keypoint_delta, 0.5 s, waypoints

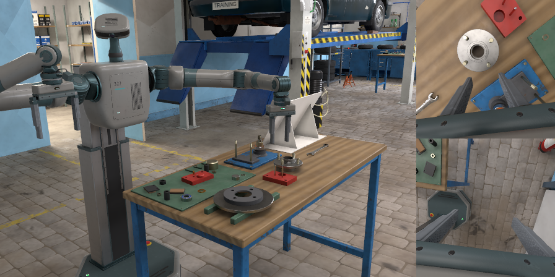R -531 324 1333, 0 100 0, -67 0 -75, 128. L 317 500 1761, -1 100 0, -96 -1 -29, 63. Base. Camera 621, -1 27 96, 100 3 0

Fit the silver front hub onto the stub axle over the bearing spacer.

R500500500499500500499500500 L527540445501501518508499480 B500500500
